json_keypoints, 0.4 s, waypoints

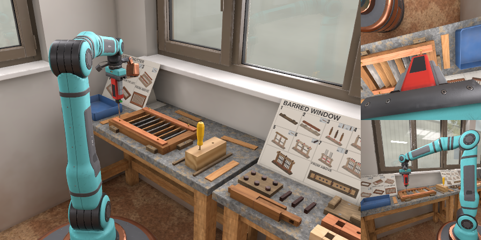R 622 66 209, 0 0 -100, 56 83 0, 42. Camera -942 -546 797, 90 17 -41, 18 -98 -1
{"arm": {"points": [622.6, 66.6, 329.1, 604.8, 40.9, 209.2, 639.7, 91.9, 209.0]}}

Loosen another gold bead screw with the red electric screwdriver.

{"arm": {"points": [622.9, 67.0, 322.2, 607.8, 45.7, 202.2, 637.1, 88.5, 202.2]}}
